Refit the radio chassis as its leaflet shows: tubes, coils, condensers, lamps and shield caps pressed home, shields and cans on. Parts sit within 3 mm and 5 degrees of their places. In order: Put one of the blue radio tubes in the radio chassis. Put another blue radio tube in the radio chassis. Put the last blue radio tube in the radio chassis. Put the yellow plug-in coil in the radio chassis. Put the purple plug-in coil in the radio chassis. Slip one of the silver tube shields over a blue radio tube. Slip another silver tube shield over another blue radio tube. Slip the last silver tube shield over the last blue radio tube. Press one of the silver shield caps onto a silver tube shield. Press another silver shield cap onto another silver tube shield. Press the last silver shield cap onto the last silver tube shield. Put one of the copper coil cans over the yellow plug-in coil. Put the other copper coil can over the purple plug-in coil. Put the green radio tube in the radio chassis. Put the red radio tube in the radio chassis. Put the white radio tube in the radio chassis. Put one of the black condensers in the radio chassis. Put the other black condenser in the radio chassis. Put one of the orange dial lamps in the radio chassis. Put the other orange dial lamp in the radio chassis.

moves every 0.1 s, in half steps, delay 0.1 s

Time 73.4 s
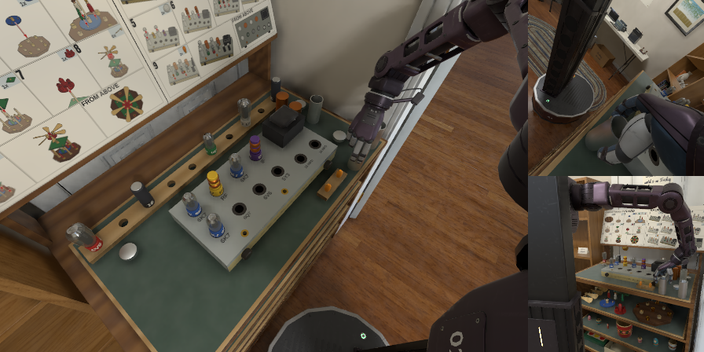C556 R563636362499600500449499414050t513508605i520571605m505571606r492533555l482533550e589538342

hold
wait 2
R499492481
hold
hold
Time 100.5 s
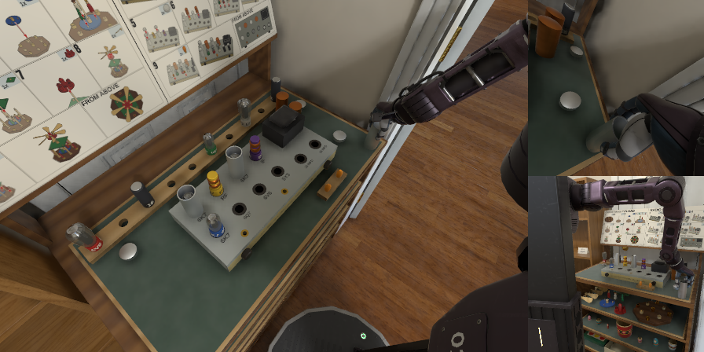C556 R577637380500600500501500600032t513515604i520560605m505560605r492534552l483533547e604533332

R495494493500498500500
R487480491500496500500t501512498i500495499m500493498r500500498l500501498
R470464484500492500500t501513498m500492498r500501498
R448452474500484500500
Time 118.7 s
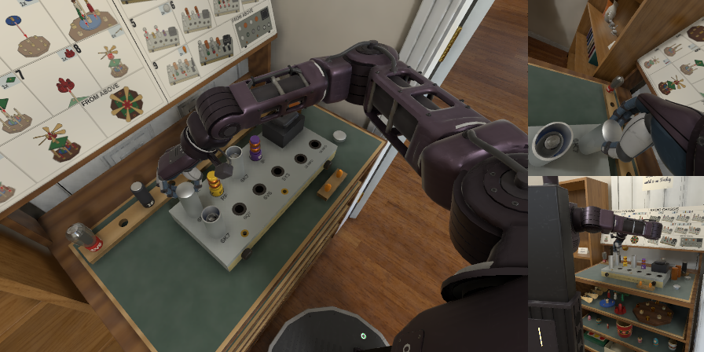C556 R460617321499600499401498484030t512516604i520559605m505558604r491536547l482535542e543572347

hold
R503514495
R503502495
R500502496
R501502494
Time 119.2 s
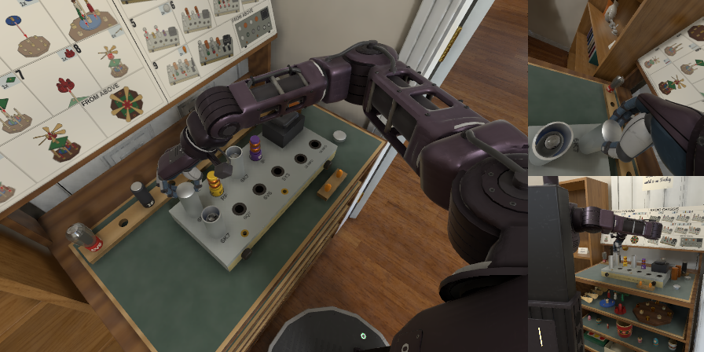C556 R460616321500600499401500484030t512516604i520559605m505558604r491536547l482535542e543571347

hold
hold
hold
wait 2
R501504494
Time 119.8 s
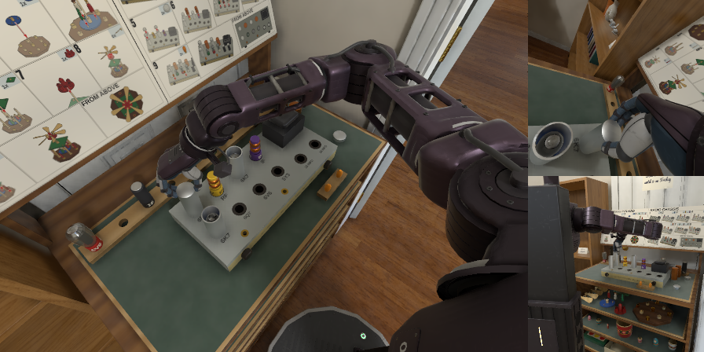C556 R460616321500600499401500483030t512517604i520559605m505559605r491536547l482535542e543571347

hold
hold
hold
Rt504532489m499484494
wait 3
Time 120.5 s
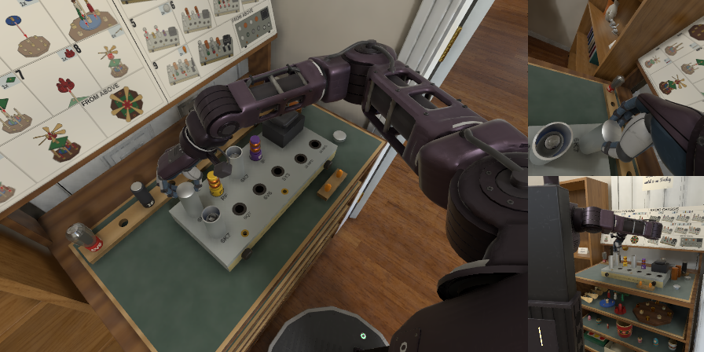C556 R460616321500600499401500483030t512516604i520559605m504558605r491536547l482535542e543571347

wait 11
R499504493
hold
Rt504531490i498485496
Rt502516497i499493499m501492498
Rt500499500i501500500m500501500
R500506496t500498500i500502500m500502500
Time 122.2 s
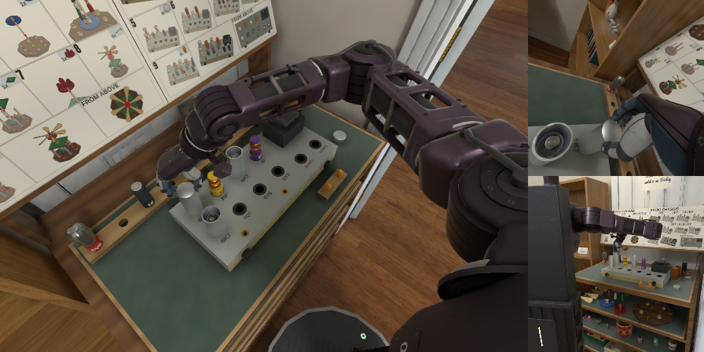C556 R460616321500600499401500483031t512516604i519559605m504558605r491536547l482535542e543571347

Rt500496500i500504500m499504500
Rt500491500i500511500m500511500r500499502l500499502
Rt501493500i500510500r500499503
Rt501496500i500506500m501507500r500497504l500498505
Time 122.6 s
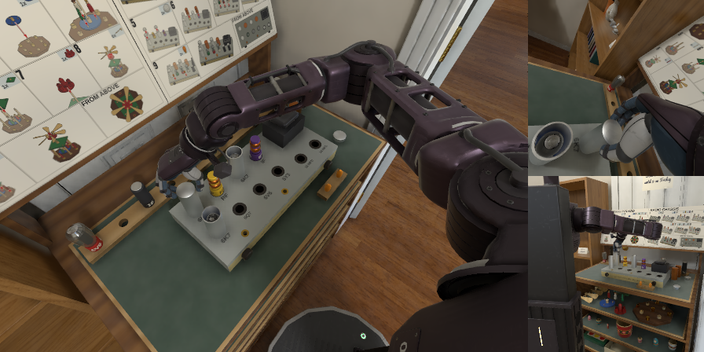C556 R460617321500600499401500483046t512509604i520567605m504567605r492535548l482534543e543571347

Rt501500500m501502500r500499505l500500503
Rt500501500l500500502
Rr500500503l501500501
R502490496l500500501
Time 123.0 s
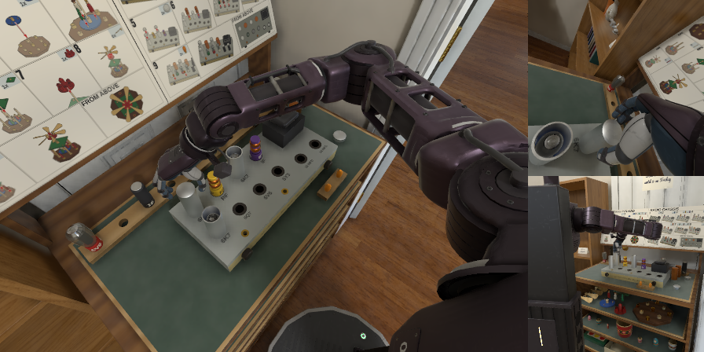C556 R460617321500600499401500483051t513507604i520571605m505570605r492534553l481534547e543571347

R504470500500504500500r500500502l500500501
R517456519500510500500l500500501
R534454546501516498500
R551466569501524498500l501500501
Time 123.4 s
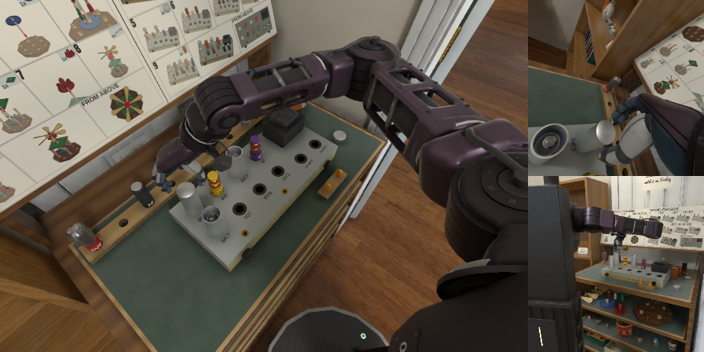C556 R462610324500600499401500488051t513508604i520571605m505570605r492534555l482533548e548568348

R562480582500530500500
R569496586498534499500
R568504588499536497500l500499501
R563508585501538498500
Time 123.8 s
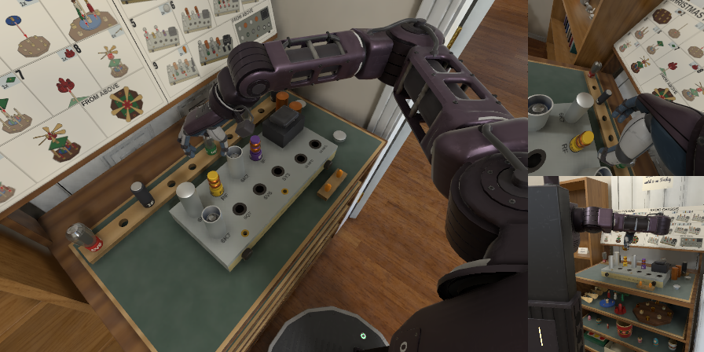C556 R475606342500600498401500510051t513508604i520571605m505570605r492534555l482533549e565562348

R560512581501538498500
R560514578501540498500
R559516576501540498500
R556518572501538498500
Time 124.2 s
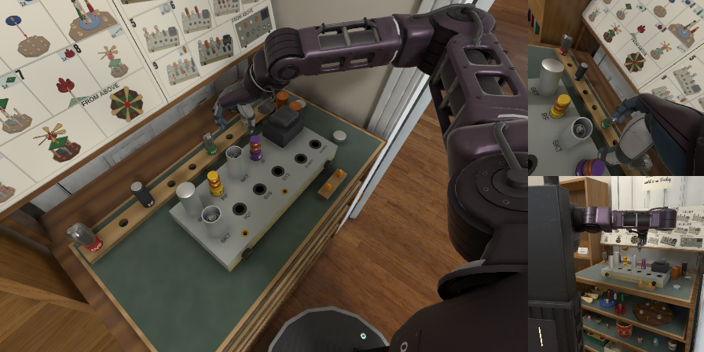C556 R488608360500600499407500537051t513508604i520571605m505570605r492534555l482533550e577556346

R555518571501540498500
R554520568499540497500
R553520570499540497500e519498494
R553522570501538498500
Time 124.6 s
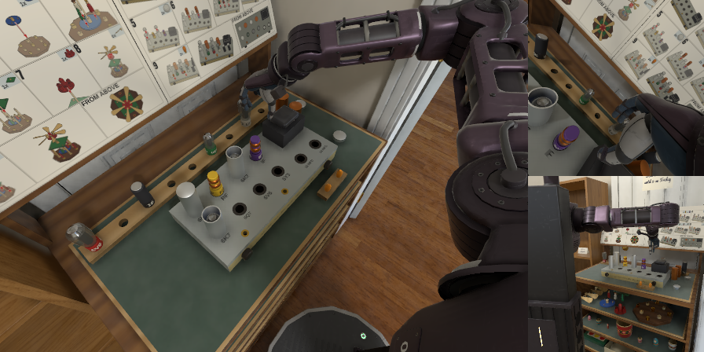C556 R500612376500600499421501562051t513508604i520571605m505570605r492534555l482533550e583553344

R555524571501540498500
R556528572501540498500
R555528571501540498500
R557534575501540498500
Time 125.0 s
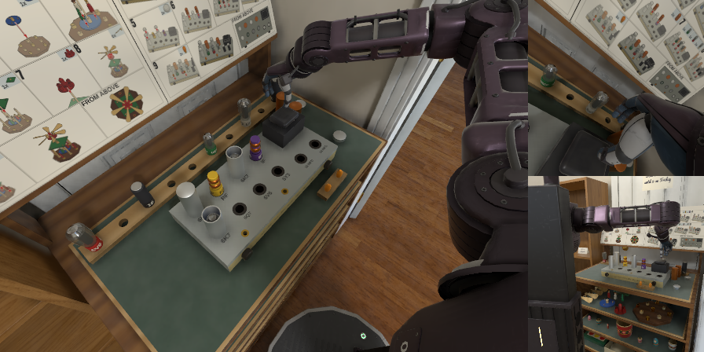C556 R512616392500600499442501581051t513508604i520571605m505570605r492534555l482533550e584552343

R558540577501540498500
R556550576500538500500
R553560570500534500500
R542570557501530498500
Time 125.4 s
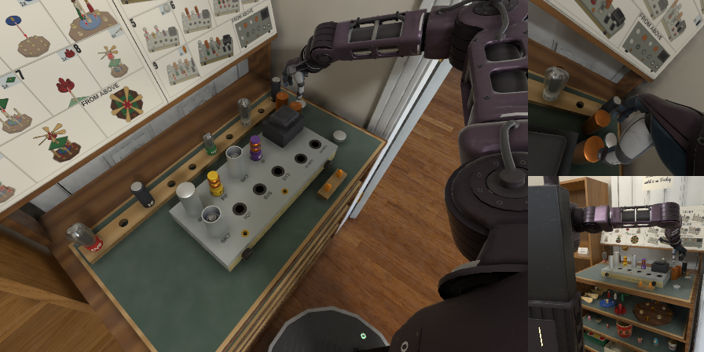C556 R524625410499600499466501594051t513508604i520571605m505570605r492534555l482533550e581555345

R528576540501524498500
R514568521501518498500
R504552505501512498500
R500534491
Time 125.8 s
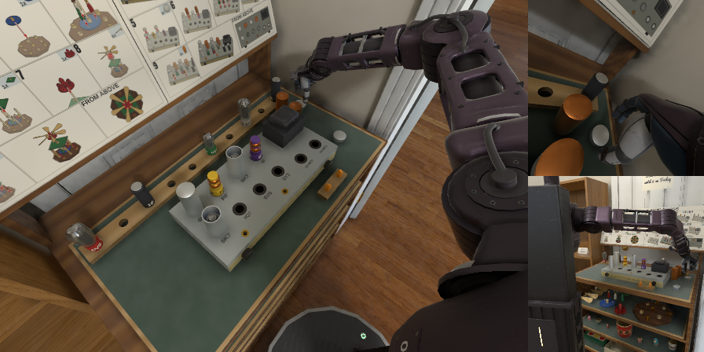C556 R530638420500600499482501598051t513508604i520571605m505570605r492534555l482533550e573562347

R499514486498502499500
hold
hold
hold
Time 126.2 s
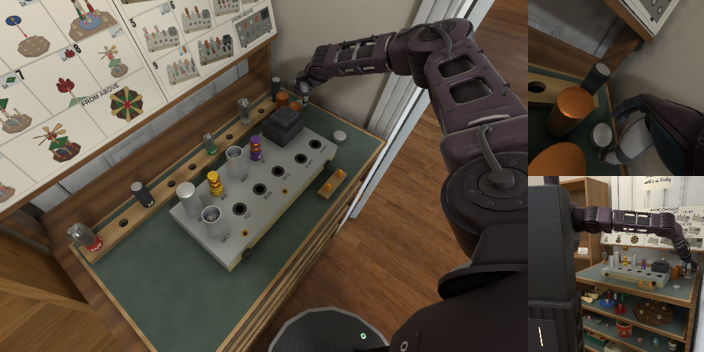C556 R530641421500600499483501599051t513508604i520571605m505570605r492534555l482533550e571563347

hold
hold
R495500484
hold
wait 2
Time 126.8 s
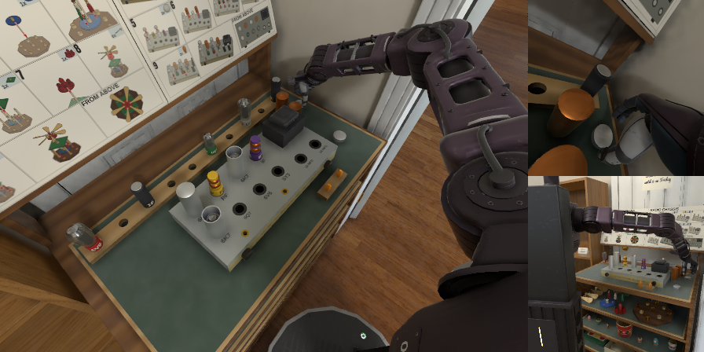C556 R529641421500600499483501599051t513508604i520571605m505570605r492534555l482533550e571563347

R496516482
R496528482
R498532483
R501524482499500497500
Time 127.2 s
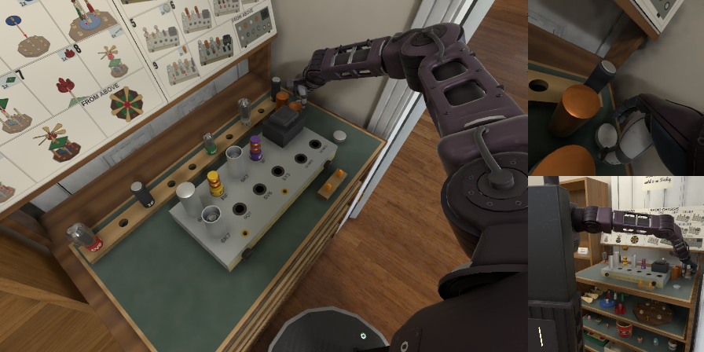C556 R529646421500600499483501599051t513508604i520571605m505570605r492534555l482533550e569566348

R500514479
R500504479501500498500
hold
R500498479
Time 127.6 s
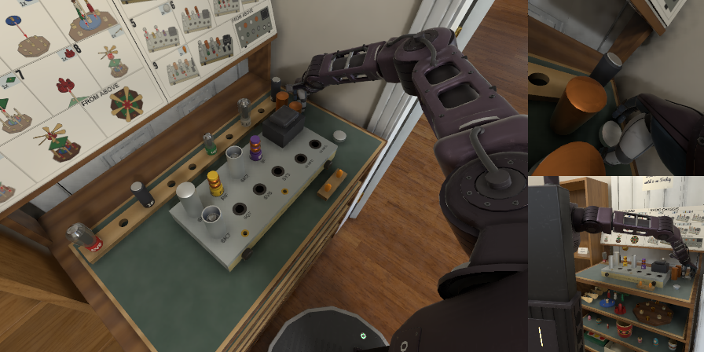C556 R529647421500600499483501598051t513508604i520571605m505570605r492534555l482533550e568567348

hold
hold
Rt500506500i500495500m500495500
hold
R501500482t500505500i500495500m500495500
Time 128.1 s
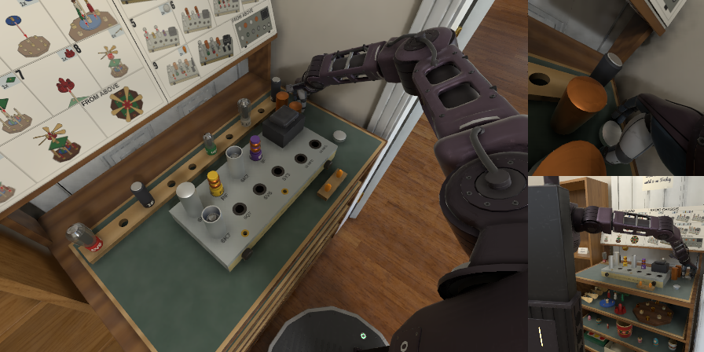C556 R529647421500600499483501598043t513512604i520567605m505567605r492534555l482533550e568567348

Rt500504500i500495500m500495500
R500500479t500504500i500495500m500495500
Rt500504500i500495500m500495500
Rt500504500i500495500m501500500
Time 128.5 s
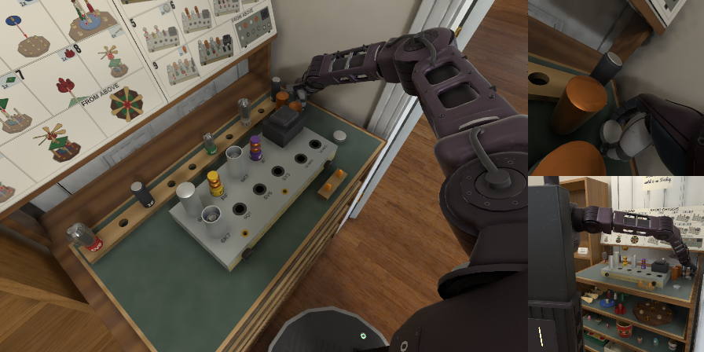C556 R529648421500600499483501598034t513515604i520562605m505562605r492534555l482533550e568567348

Rt500499500i500497500
Rt501512498i500495499m500494498r500500499l500500499
Rt502524494i499490497m499488496r500500497l501500498
Ri499490497
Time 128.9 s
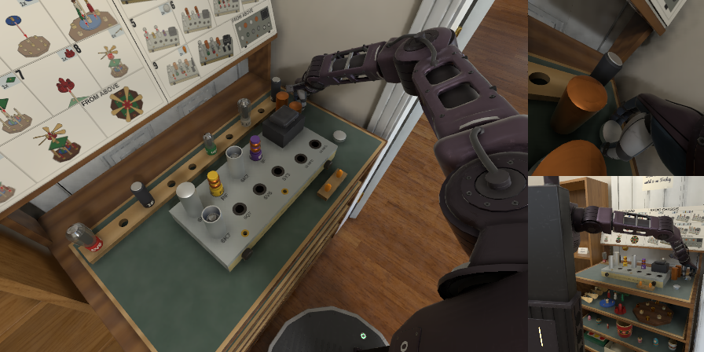C556 R529648421500600499483501598031t513517604i520560605m505561605r492534554l482533549e568567348

Rt502524493i498488497m500488497l501501498
Rr500500498l501500498
R499500481r500500498l500500498
Rm499487496r500500498l500500498
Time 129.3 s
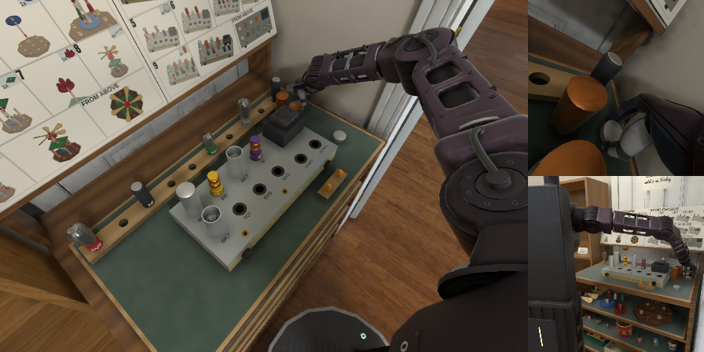C556 R529648421500600499483501598030t513517604i520560605m506561605r492534552l483533546e568567348

hold
R500492479t502525493i499487497r500500498l500500498
R501476478498498499500t502526492r500500498l500501498
R499454472498494499500m500487495r500501498
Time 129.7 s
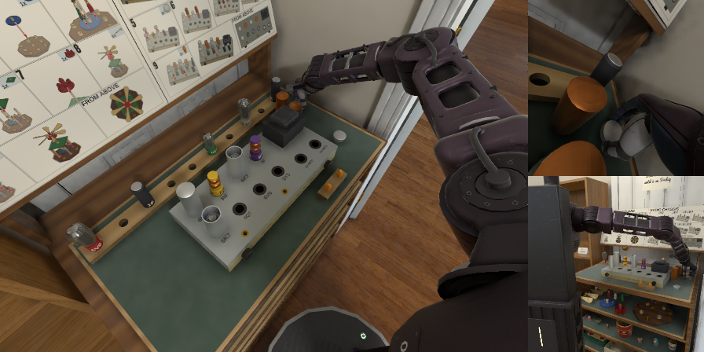C556 R529646421500600499482501598030t513517604i520559605m505561605r492534549l482533544e569566348

R496432466500490500500t502527491i498486496m500486495
R487420454500484500500r500501499l500501499
R475416441498478499500t503531489i498485495m500485494
R462420429498472499500t503532488i498484495m500484494r500501499
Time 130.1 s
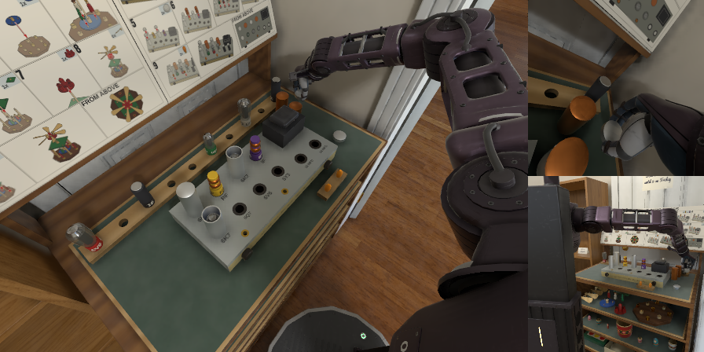C556 R527630415500600500472500596030t512518604i520559605m505560605r492535548l482535543e578557346

R452428421498468499500
R447438414498466499500e516494495
R443448412496466500500e508504498
R441460408496464500500
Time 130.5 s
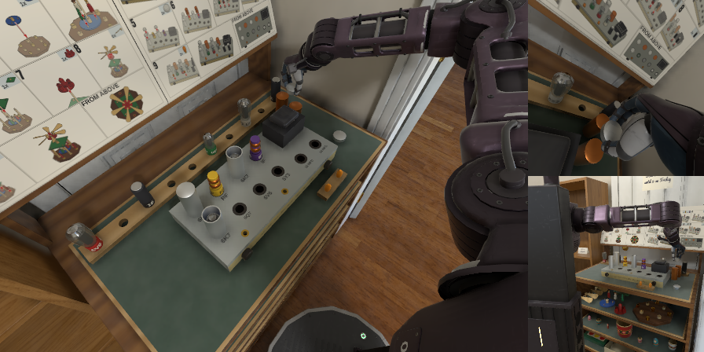C556 R517616400500600501451499587030t512518604i520559605m505560605r492535547l482535543e585552343

R437470404498464499500
R436480401498464499500
R436490401498464499500
R435498398498464499500
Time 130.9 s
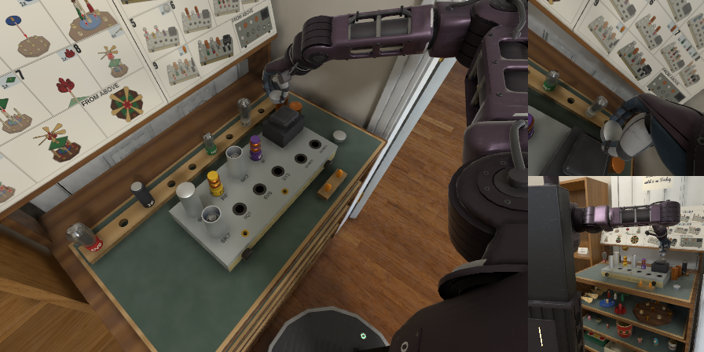C556 R505611382500600501431499572030t512518604i520559605m505560605r492535547l482535543e584553343

R436500396498464499500
R438498397496466498500
R438496397498470499500
R444502403498474499500
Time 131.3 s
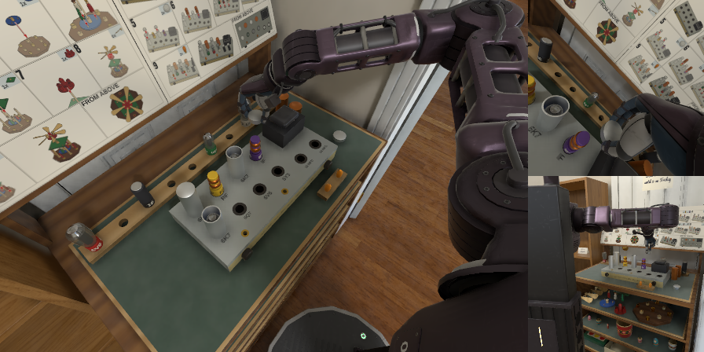C556 R492609362500600501416500554030t512518604i520559605m505560605r492535547l482535543e578556346

R450512413498478499500
R457520429498484499500
R469524449498490499500
R483520468498494499500
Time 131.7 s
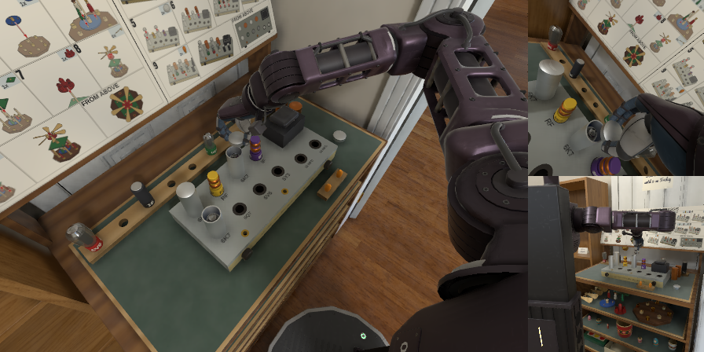C556 R484612348500600500410500544030t512518604i520559605m505560605r492535547l482535543e569560348

R494512483
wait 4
R499504493
hold
hold
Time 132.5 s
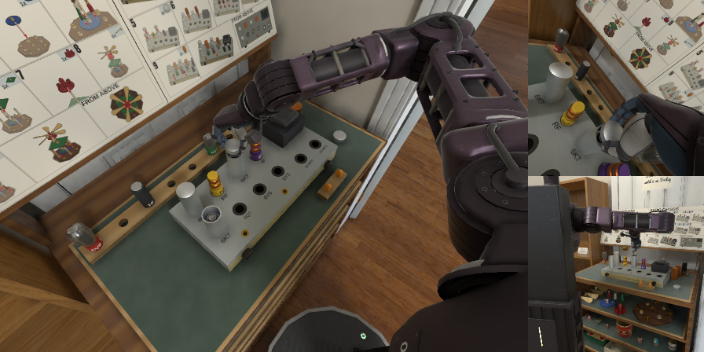C556 R483613347500600500410500543030t512518604i520559605m505560605r492535547l482535543e568561348

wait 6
R499506490
R499510490
R499510490
R498508492
R498510495
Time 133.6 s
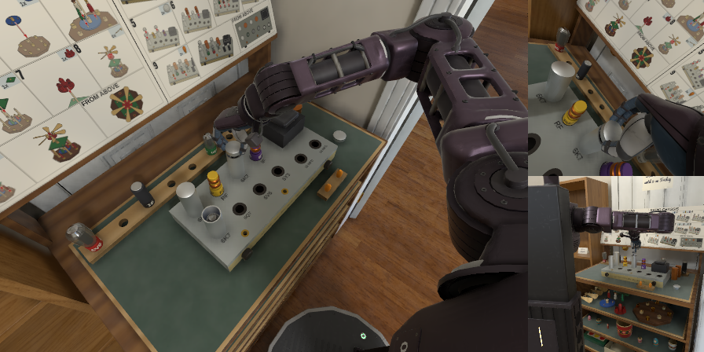C556 R483614346500600500410500543030t512518604i520559605m505560605r492535547l482535543e568561348

R498516495
R498522495
R499524493
R499528493
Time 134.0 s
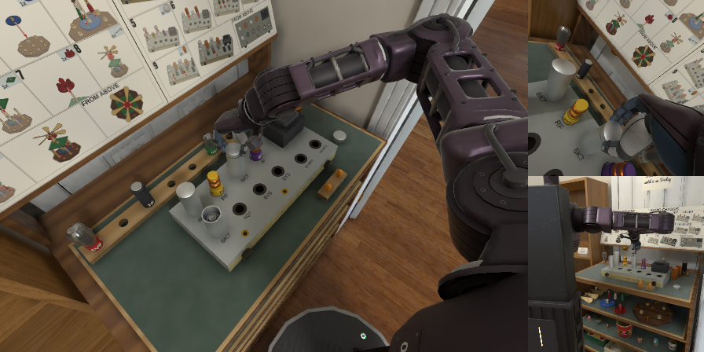C556 R483616346499600500410499543030t512518604i520559605m505560605r492535547l482535543e568562348

R498530495
R498528495
R498528495
hold
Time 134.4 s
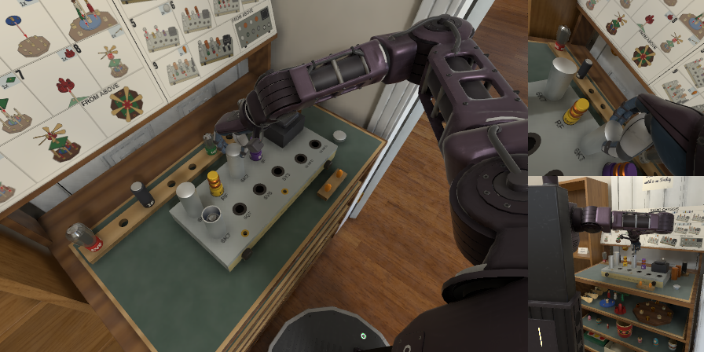C556 R483617346499600501410498543029t512517604i519558605m505560604r492535547l482535543e568562348

hold
R498516495
R498504495
R498502495
hold
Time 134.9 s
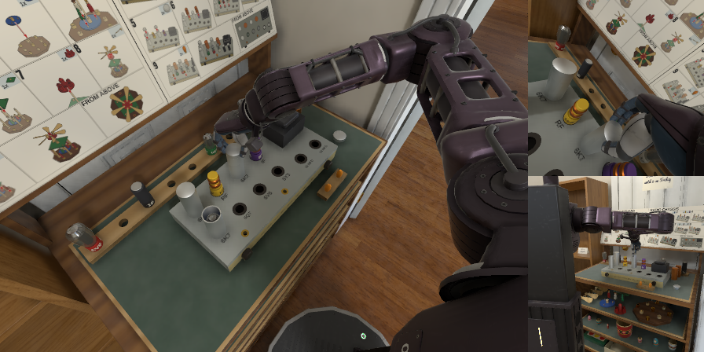C556 R483616346500600500410500543030t512517604i519558605m505560605r492535547l482535543e568562348

hold
Rt503525492i499488497m500488496
R499506493t501509498i500496499m500496499
Rt500499500i500501500m500501500
Rt500497500i499503500m500503500
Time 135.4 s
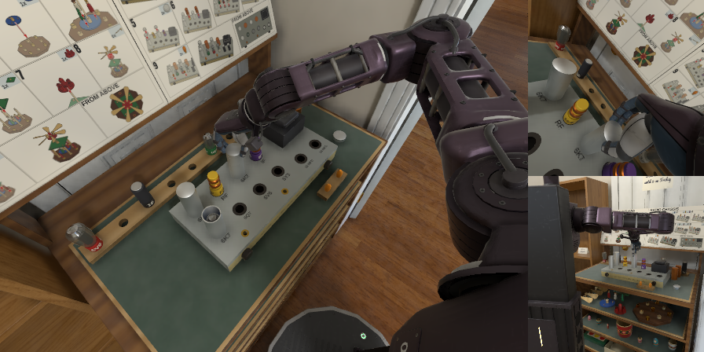C556 R483616346500600500410500543031t512516604i520559605m505561605r492535547l482535543e568562348

Rt500495500i499505500m500505500
Rt500490500i500512500m500511500r500500503l500500502
Rt501493500i500509500m500508500r500499503l500499502
Rt501497500m500504500r500499506l500498505
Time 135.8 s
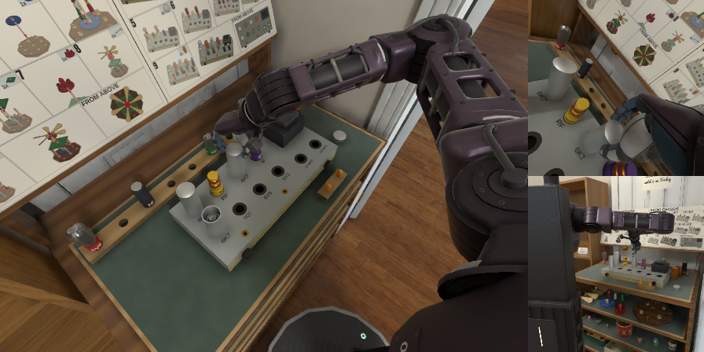C556 R483617346500600500410500543048t512509604i519568605m505569605r492535549l482535544e568562348

Rl500499503
Rr500499504
R498502495i501500500r500500502l500500501
R501486498l501500503
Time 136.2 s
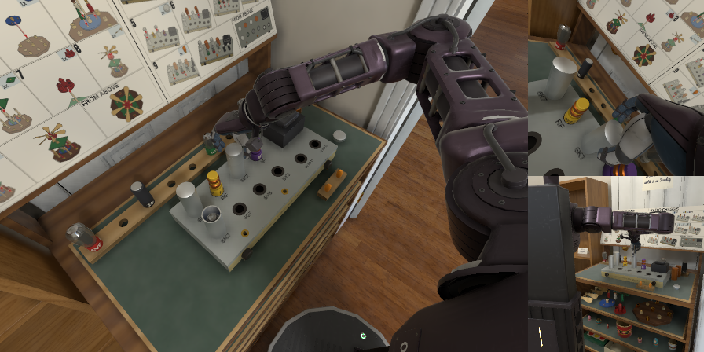C556 R483617346500600500410500543051t513508604i519571605m505571605r492534554l482533547e568562348

R509470505500498500500
R525460521500494500500
R544462540498490499500
R561478559498486499500
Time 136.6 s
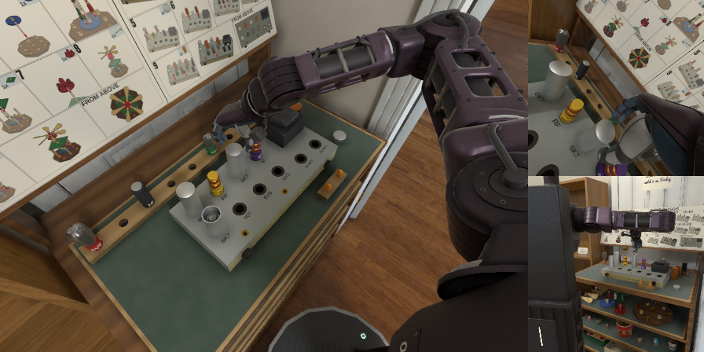C556 R487610350500600500409500541051t513508604i520571605m505571605r492534555l482533550e575557347

R570498564498482499500e575464475
R576510565500480500500e567472473
R578512561500480500500e555478475
R580514562501480498500e540490481
